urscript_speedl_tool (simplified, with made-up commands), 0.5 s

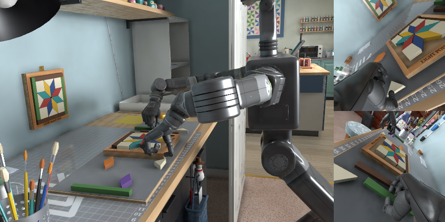R -79 407 1420, 0 100 0, -39 0 -92, 6, tips 18 31 107, 19 61 108, 7 44 66, -10 41 59, -22 41 53. L -47 388 993, 0 100 0, 96 0 -28, 24, tips 17 -20 107, 17 -74 108, 6 -43 74, -10 -40 66, -22 -39 60. Base. Camera 1302, -1 22 98, 100 4 0

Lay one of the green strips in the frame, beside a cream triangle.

right: speedl(in_tool([0.078, 0.130, -0.082, 0.00, 0.03, -0.13]), a=5)
right: rq_move(255)
right: set_thumb([-0.001, 0.002, 0.000])
right: set_index([0.000, 0.000, 0.000])
right: set_middle([0.000, 0.000, -0.004])
right: set_ring([-0.002, 0.002, -0.004])
right: set_little([0.000, -0.001, -0.002])
left: speedl(in_tool([0.001, 0.000, 0.000, 0.00, 0.00, 0.00]), a=5)
left: rq_move(190)
left: set_thumb([0.000, 0.000, 0.000])
left: set_index([0.000, 0.000, 0.000])
left: set_middle([0.000, 0.000, 0.000])
left: set_ring([0.000, 0.000, 0.000])
left: set_little([0.000, 0.000, 0.000])
set_base([0.000, 0.000, 0.000])
